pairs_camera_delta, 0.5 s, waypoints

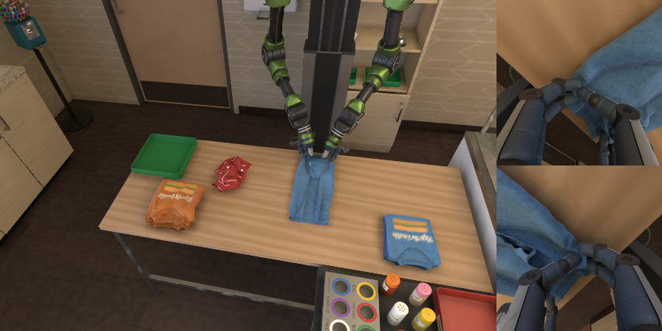R 282 -48 1626, 11 69 72, -46 -61 65, 0, tips 0 -4 140, 12 7 144, -12 9 144. L 390 -32 1602, 1 67 74, -79 46 -40, 0, tips 0 5 140, 12 -7 144, -12 -8 144. Base. Camera 1190, -6 -68 -73

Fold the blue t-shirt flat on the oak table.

R: position x=-4 y=-21 z=-29 thumb thumb_x=+0 thumb_y=+18 thumb_z=-11 index index_x=+0 index_y=-16 index_z=-9 middle middle_x=+0 middle_y=-19 middle_z=-9 | L: position x=-2 y=-22 z=-28 thumb thumb_x=+0 thumb_y=-20 thumb_z=-12 index index_x=+0 index_y=+18 index_z=-9 middle middle_x=+0 middle_y=+18 middle_z=-9 | base forward=+0 left=+0 turn_left=+0.0
